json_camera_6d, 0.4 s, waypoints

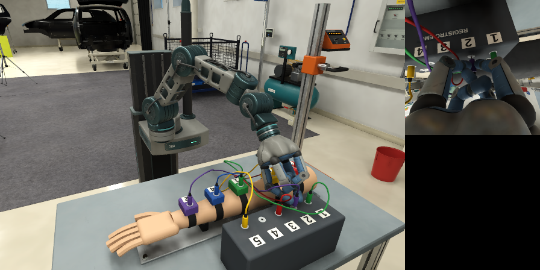R 232 154 619, 32 91 -27, 77 -41 -48, 0, tips 0 -16 155, 18 0 159, 0 -16 128, 24 0 97. Base. Camera 552, 1 -91 -42
{"arm": {"position": [0.232, 0.154, 0.619], "rotation": [0.550, 0.059, 0.833, 0.773, -0.413, -0.481], "gripper": 0.000, "thumb": [0.000, -0.016, 0.155], "index": [0.018, 0.000, 0.159], "middle": [0.000, -0.016, 0.128], "ring": [0.024, 0.000, 0.097]}, "base": [0.000, 0.000, 0.000]}

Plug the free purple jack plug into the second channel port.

{"arm": {"position": [0.232, 0.156, 0.621], "rotation": [0.581, 0.069, 0.811, 0.761, -0.399, -0.512], "gripper": 0.000, "thumb": [0.000, -0.003, 0.148], "index": [0.003, 0.000, 0.152], "middle": [0.000, -0.018, 0.127], "ring": [0.023, 0.000, 0.099]}, "base": [0.000, 0.000, -0.001]}
